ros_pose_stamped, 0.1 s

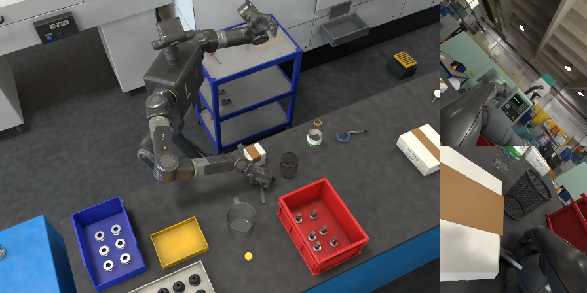R 514 -294 -3, 4 -10 -99, 91 41 0, 18, tips 17 24 106, 17 70 108, 6 44 75, -10 40 66, -21 39 60. L 359 91 524, 7 -99 9, -96 -9 -25, 96, tips 15 12 123, 21 -106 124, 4 -106 125, -13 -107 122, -28 -104 102. Camera 752 -1236 1641, -24 53 -81, 93 36 -5
right_pose: {position: {x: 0.5139, y: -0.2939, z: -0.0029}, orientation: {x: 0.543, y: 0.838, z: -0.030, w: 0.044}}
right_gripper: {position: 0.0182}
right_thumb: {thumb_x: 0.0172, thumb_y: 0.0236, thumb_z: 0.1062}
right_index: {index_x: 0.0171, index_y: 0.0702, index_z: 0.1078}
right_middle: {middle_x: 0.0062, middle_y: 0.0436, middle_z: 0.0746}
right_ring: {ring_x: -0.0098, ring_y: 0.0403, ring_z: 0.0660}
right_little: {little_x: -0.0213, little_y: 0.0390, little_z: 0.0596}
left_pose: {position: {x: 0.3590, y: 0.0909, z: 0.5241}, orientation: {x: 0.430, y: -0.518, z: 0.602, w: 0.430}}
left_gripper: {position: 0.0960}
left_thumb: {thumb_x: 0.0150, thumb_y: 0.0120, thumb_z: 0.1231}
left_index: {index_x: 0.0211, index_y: -0.1056, index_z: 0.1242}
left_middle: {middle_x: 0.0040, middle_y: -0.1062, middle_z: 0.1253}
left_ring: {ring_x: -0.0126, ring_y: -0.1069, ring_z: 0.1215}
left_little: {little_x: -0.0281, little_y: -0.1044, little_z: 0.1022}

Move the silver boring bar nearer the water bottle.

right_pose: {position: {x: 0.5140, y: -0.2939, z: -0.0031}, orientation: {x: 0.543, y: 0.838, z: -0.030, w: 0.044}}
right_gripper: {position: 0.0110}
right_thumb: {thumb_x: 0.0172, thumb_y: 0.0286, thumb_z: 0.1062}
right_index: {index_x: 0.0171, index_y: 0.0649, index_z: 0.1078}
right_middle: {middle_x: 0.0062, middle_y: 0.0436, middle_z: 0.0749}
right_ring: {ring_x: -0.0104, ring_y: 0.0403, ring_z: 0.0660}
right_little: {little_x: -0.0210, little_y: 0.0390, little_z: 0.0600}
left_pose: {position: {x: 0.3591, y: 0.0908, z: 0.5240}, orientation: {x: 0.429, y: -0.518, z: 0.602, w: 0.430}}
